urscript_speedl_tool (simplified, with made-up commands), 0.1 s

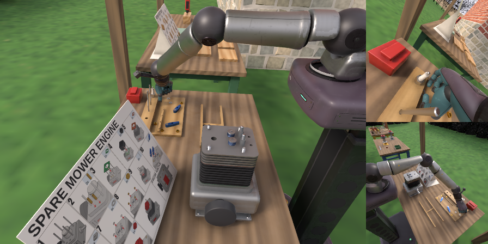R -92 606 1015, 0 100 0, 2 0 100, 10, tips 17 29 106, 17 65 108, 6 43 74, -10 41 66, -22 39 60. Base. Camera 628, 1 59 81, 100 -3 0

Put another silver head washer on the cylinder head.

speedl(in_tool([-0.010, -0.011, 0.058, 0.05, 0.06, -0.09]), a=5)
rq_move(229)
set_thumb([0.000, 0.000, 0.000])
set_index([0.000, 0.000, 0.000])
set_middle([0.000, 0.000, 0.000])
set_ring([0.000, 0.000, 0.000])
set_little([0.000, 0.000, 0.000])
set_base([0.000, 0.000, 0.00])
